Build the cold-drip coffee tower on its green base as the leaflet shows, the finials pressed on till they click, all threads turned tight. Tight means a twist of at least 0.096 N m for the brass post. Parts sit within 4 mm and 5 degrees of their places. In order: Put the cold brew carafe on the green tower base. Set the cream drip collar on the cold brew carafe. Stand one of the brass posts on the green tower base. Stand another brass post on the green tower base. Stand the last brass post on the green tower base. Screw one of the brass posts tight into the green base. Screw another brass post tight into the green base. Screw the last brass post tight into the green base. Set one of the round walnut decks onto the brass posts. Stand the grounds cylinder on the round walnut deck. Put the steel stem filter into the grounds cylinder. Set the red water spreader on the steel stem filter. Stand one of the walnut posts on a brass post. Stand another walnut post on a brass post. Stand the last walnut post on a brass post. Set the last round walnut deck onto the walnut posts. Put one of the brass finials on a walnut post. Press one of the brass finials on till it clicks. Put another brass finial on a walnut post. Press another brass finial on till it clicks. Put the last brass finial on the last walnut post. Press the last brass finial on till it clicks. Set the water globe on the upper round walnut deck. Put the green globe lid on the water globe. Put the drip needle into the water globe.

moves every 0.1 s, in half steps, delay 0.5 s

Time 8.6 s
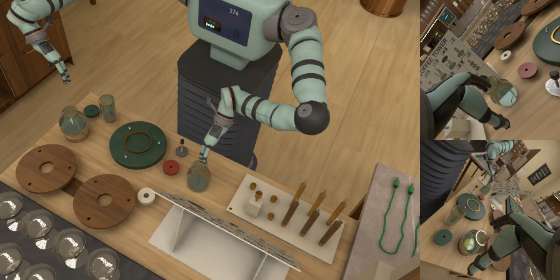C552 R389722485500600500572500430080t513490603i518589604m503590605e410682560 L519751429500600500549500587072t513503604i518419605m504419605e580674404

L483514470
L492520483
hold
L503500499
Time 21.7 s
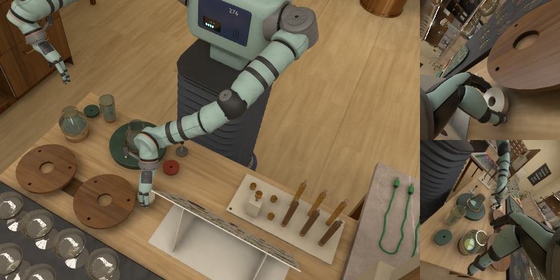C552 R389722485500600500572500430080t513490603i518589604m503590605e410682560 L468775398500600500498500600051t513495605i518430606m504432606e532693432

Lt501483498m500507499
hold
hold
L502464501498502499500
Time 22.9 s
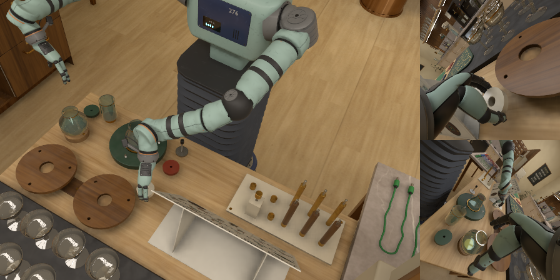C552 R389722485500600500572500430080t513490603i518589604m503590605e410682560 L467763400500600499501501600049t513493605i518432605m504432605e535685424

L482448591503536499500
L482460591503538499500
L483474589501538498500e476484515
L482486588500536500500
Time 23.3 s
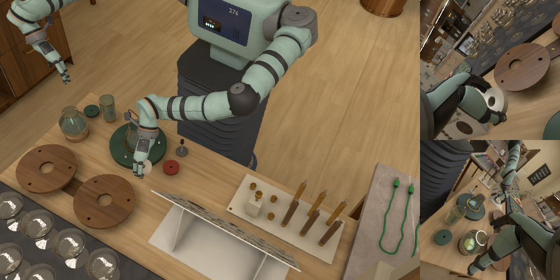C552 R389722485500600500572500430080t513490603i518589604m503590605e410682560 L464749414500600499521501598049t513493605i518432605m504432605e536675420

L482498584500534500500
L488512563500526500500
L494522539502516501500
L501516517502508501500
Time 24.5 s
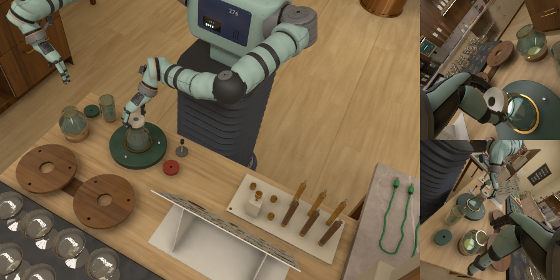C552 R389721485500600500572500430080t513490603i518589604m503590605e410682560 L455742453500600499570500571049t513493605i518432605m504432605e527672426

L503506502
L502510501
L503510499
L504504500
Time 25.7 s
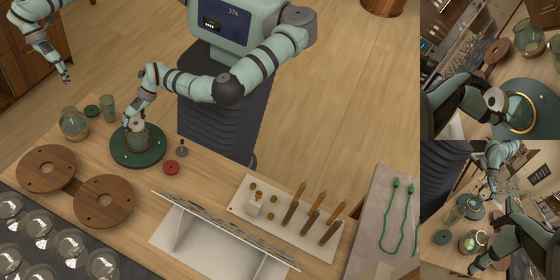C552 R389722485500600500572500430080t513490603i518589604m503590605e410682560 L455747453502600500570498571049t513493605i518432605m504432605e527676428

Lt500501500i500498500m500498500
Lt500502500i500498500m500498500
Lt500502500i500497500m500497500
Lt500508500i500491500m500490500
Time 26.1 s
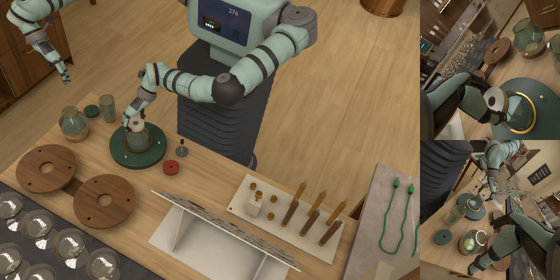C552 R389722485500600500572500430080t513490603i518589604m503590605e410682560 L455747453502600500570498571049t514493604i517432605m504432605e527676428

Lt499510500i500488500m500487500
Lt499507500
hold
hold
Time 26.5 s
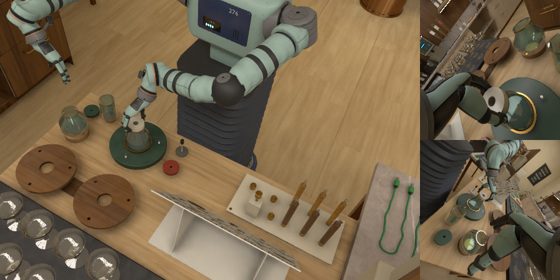C552 R389722485500600500572500430080t513490603i518589604m503590605e410682560 L455747453502600500570498571054t514496604i518429605m504430605e527676428

hold
hold
hold
L503470499t500495500i500506500m500505500
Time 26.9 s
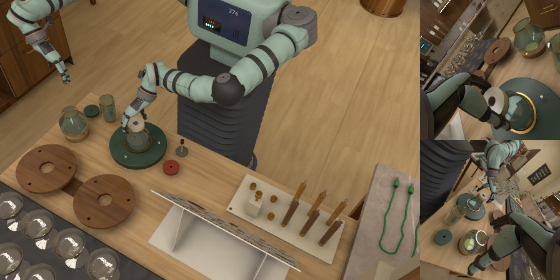C552 R389722485500600500572500430080t513490603i518589604m503590605e410682560 L455747453502600500570498571075t513505605i518418605m504418606e527676428

L509444494500498500500t500489500i500512500m500511500
L520444480500494500500t500489500i500512500m500511500
L532456461500490500500t500490500i500512500m500512500e526462471
L549472441500486500500t500490500i500505500m500511500
L564484429500482500500t500491500i500505500m500505500
L571488426500480500500t500497500i500504500m500504500
L574490429498480499500t500497500
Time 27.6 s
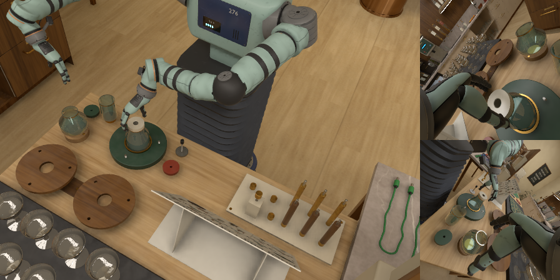C552 R389722485500600500572500430080t513490603i518589604m503590605e410682560 L455741453502600500570498572066t513500605i518423605m504421606e528672426

L577492431499480497500m500503500
L578492434501480498500t500492499i500505499m500504499
L582490438500478500500t500498500i500502500m500501500
L585490441498478499500i500499500m500499500e572478477
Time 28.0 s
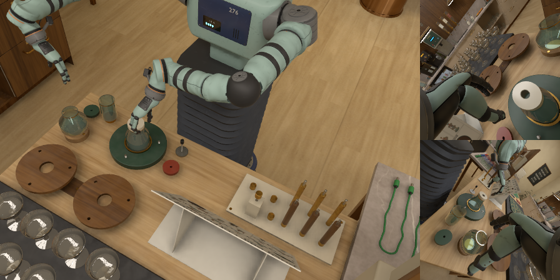C552 R389722485500600500572500430080t513490603i518589604m503590605e410682560 L465735440501600501562499579042t513488605i518433605m504434606e537665417

L588492444498480499500t500503500e574476481
L588492447500480500500t500502500
L592490449501478498500
L596490454499478497500
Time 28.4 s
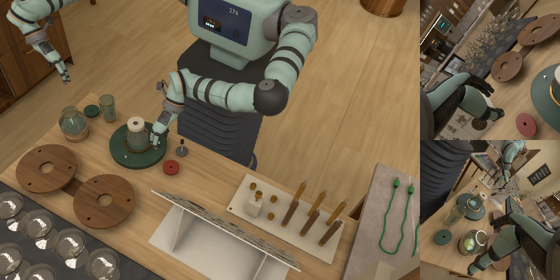C552 R389722485500600500572500430080t513490603i518589604m503590605e410682560 L481733424501600501549499587035t513485605i518437605m504437605e553662408

L597492460498478499500
L596492464498478499500
L599490468501480498500
L601492472501480498500
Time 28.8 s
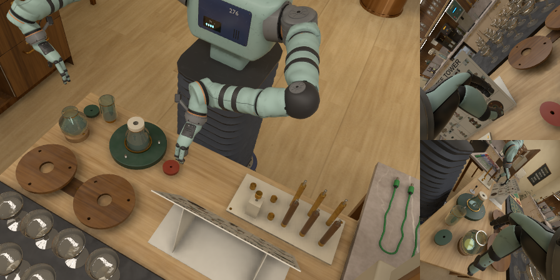C552 R389722485500600499572500430080t513490603i518589604m503590605e410682560 L500731412500600501535499594036t513485605i518436605m504436605e571658404

L601492476498480499500
L601490479498480499500e580476530
L601492484500480500500
L600492488500480500500
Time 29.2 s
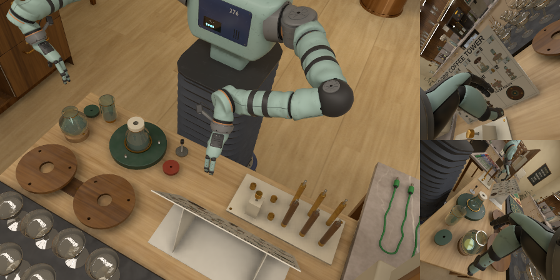C552 R389721485500600499572500430080t513490603i518589604m503590605e410682560 L521729402500600500519500598036t513485605i518436605m504436605e590654404

L604492490501480498500
L603490495501480498500
L603490499498482499500
L602492501498482499500
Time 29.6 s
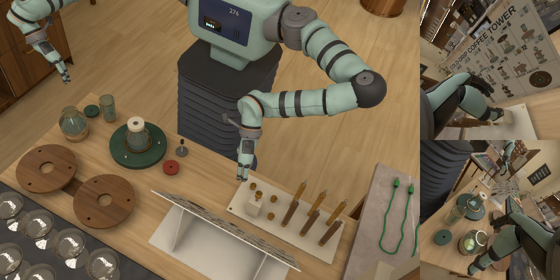C552 R390721485500600500572500430080t513490603i518589604m503590605e410682560 L543728396500600500503500600036t513485605i518436605m504436605e610650410

L596500502500482500500
L588508504500484500500
L563520505500490500500
L536528504499494497500
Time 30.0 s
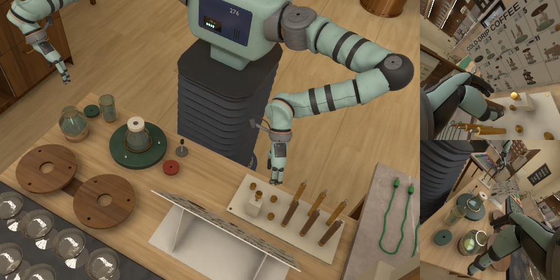C552 R390721485500600500572500430080t513490603i518589604m503590605e410682560 L566726394500600501488499599036t513485605i518436605m504436605e628645422

L516520501
hold
hold
hold
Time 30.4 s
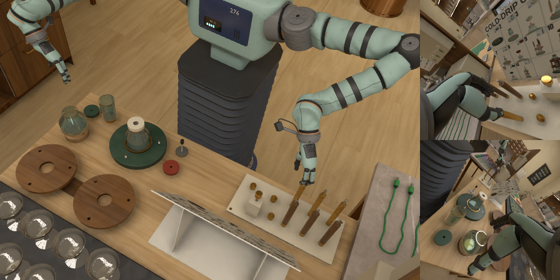C552 R390721485500600500572500430080t513490603i518589604m503590605e410682560 L587727394500600500475500597036t513485605i518436605m504436605e640640436

hold
hold
L501518503501500503500
L501540503
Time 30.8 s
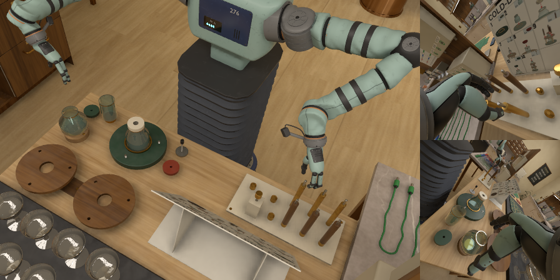C552 R390722485500600500572500430080t513490603i518589604m503590605e410682560 L592731394501600500473500596036t513485605i518436605m504436605e640641436

L502548501
L502548501
L501544503
L501536503
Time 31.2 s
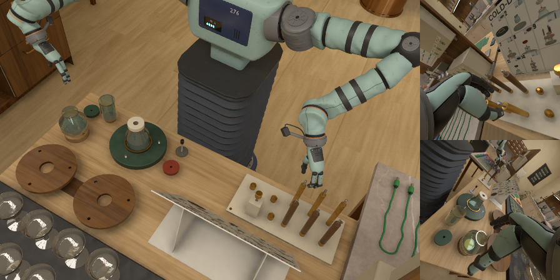C552 R390721485500600500572500430080t513490603i518589604m503590605e410682560 L592731394501600500473500596036t513485605i518436605m504436605e640641436

L501518503e485510483
L501504503
L502498501
hold
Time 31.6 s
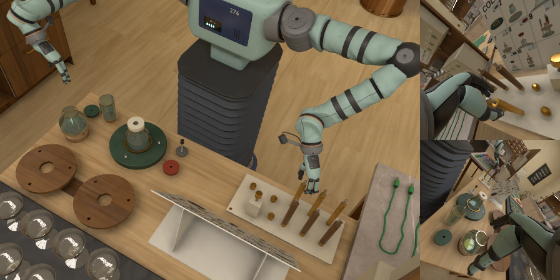C552 R390721485500600500572500430080t513490603i518589604m503590605e410682560 L592742394500600500473500596036t513485605i518436605m504436605e637646431

Lt501493500i500506500m500506500
Lt501489500i501505501m499505501
Li501505501m499505501
Lt501492500i500505501m500506501
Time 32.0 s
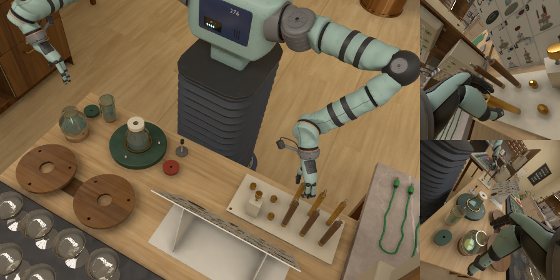C552 R390721485500600500572500430080t513490603i518589604m503590605e410682560 L592747394500600500473500596036t513485605i518436605m504436605e635648427

Li500506500m500507500
Li499507499m500507499
Lt500498500i499506499m500505499
Lm500504498
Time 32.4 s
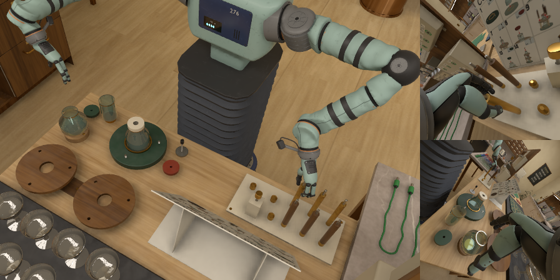C552 R390721485500600500572500430080t513490603i518589604m503590605e410682560 L592747394500600500473500596025t513478605i518440606m503441606e635648427

Lt500496499i500506499m500506498
Lt500494498i500508498m501507497
Lt500492498i500509498m501507497
Lt499491498i500508497
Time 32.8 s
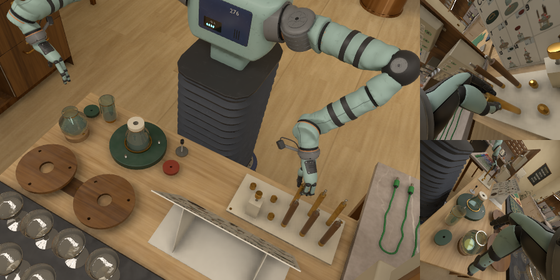C552 R390721485500600500572500430080t513490603i518589604m503590605e410682560 L592747394500600500473500596014t514473605i518447606m503447606e635648427

Lt499488497
L502492501t499486496i499503498
L501464503
L496436502
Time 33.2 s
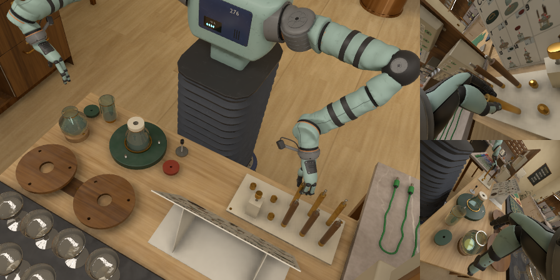C552 R390721485500600500572500430080t513490603i518589604m503590605e410682560 L592747394500600500473500596012t514474605i518450606m503450605e635648427

L479420499500504500500t498497499i500499500m499500500
L461418499500508500500t498495499i500500501
L442420498500512500500t499493498m499500500
L428424497500514500500t500491497i500503500m500502499
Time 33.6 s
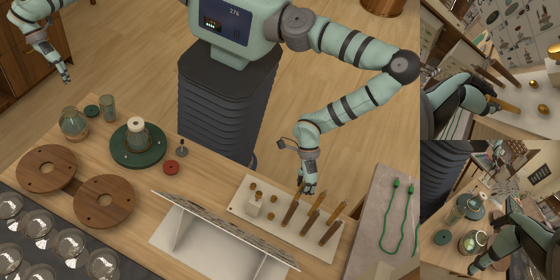C552 R390721485500600500572500430080t513490603i518589604m503590605e410682560 L592746394500600500473500596011t513474605i518451605m504450605e635648428

L423426498500516500500t501490497i499504499m500504499
L423426501500516500500t501490497i499506498m501507498
L421436504500516500500
L416454508500518500500
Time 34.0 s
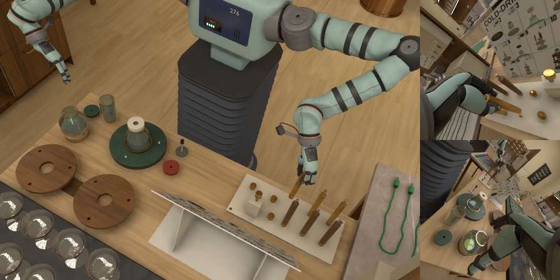C552 R390721485500600500572500430080t513490603i518589604m503590605e410682560 L585729394500600500477500597013t512473605i518448606m503448606e639642434

L407478512499520502500t499499500i500502499m501503499e435498442
L399498516499522502500i501501499m501504498e419502437
L401512522500524500500t500498500m501505497
L402520527500524500500t500495499i501502499
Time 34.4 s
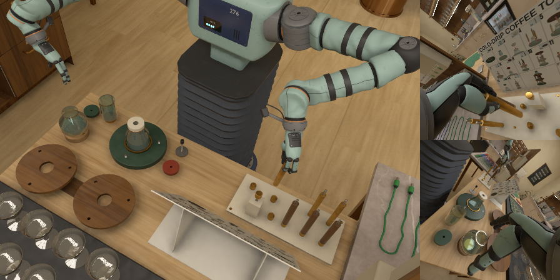C552 R390721485500600500572500430080t513490603i518589604m503590605e410682560 L568713394500600500488500599011t512472604i517449606m503448606e635640430

L403522533501524503500t501492498i500503499m500506497
L404524538501524503500t501489497m500506497
L410524544499522502500
L412524548499524502500
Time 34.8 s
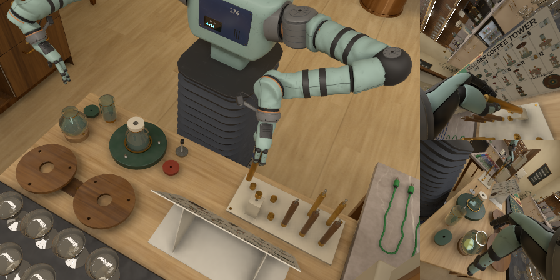C552 R390722485500600500572500430080t513490603i518589604m503590605e410682560 L547710397500600500504500600012t512474605i518449605m504449606e620640418

L413524554501524503500t499497499i499500500m500501500
L416524558501524503500t499495499i498500501m500501501e404522494
L420524563501524503500t500493498i498502500e407524500
L424522568501524503500t500491497i498503500m500503500
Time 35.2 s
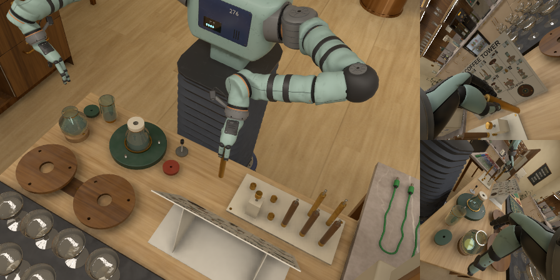C552 R389722485500600500572500430080t513490603i518589604m503590605e410682560 L524716405501600500523500597011t512474605i519450605m504450605e599644407

L428522572502524501500t501490497i499505499m500506498
L431522575500522500500t501490496i500507498m500507496
L436522578499522502500
L438522582501522503500
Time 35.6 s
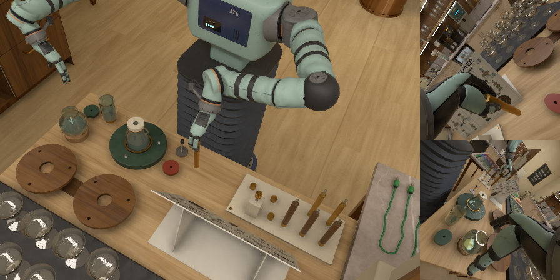C552 R389722485500600500572500430080t513490603i518589604m503590605e410682560 L505721417501600500540500592013t512473605i517448606m503448606e577650404

L443522582501522503500
L450524578501520503500
L465530558502514501500
L482532536502508501500
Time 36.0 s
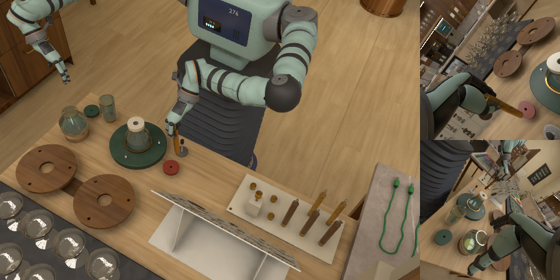C552 R389722485500600500572500430080t513490603i518589604m503590605e410682560 L488727433501600499555500583011t512472604i517449606m503449606e557656407

L495518516501504503500
hold
hold
L503498499
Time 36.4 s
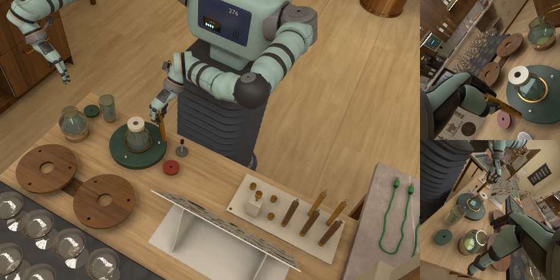C552 R389722485500600500572500430080t513490603i518589604m503590605e410682560 L476733450501600499568500574011t513473604i517450606m503449605e540663415

L502500501501500503500
L505506503498500511500
L510512504495500516500
L510508504497500512500
